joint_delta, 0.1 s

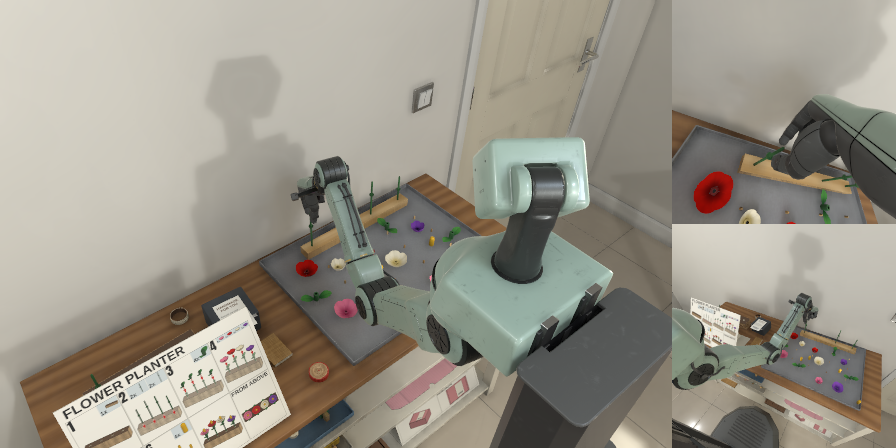R joints 13 42 87 -1 -92 1, 779 -141 165, 0 0 -100, 97 -24 0, 11, tips 19 35 149, 21 77 151, 8 53 90, -13 48 80. Torso joints 595. Base. Camera -240 498 1215, 60 -43 -67, -59 -81 -1

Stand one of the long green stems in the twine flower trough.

R500493499500511500500t500500500i500500500m500500500r500500500
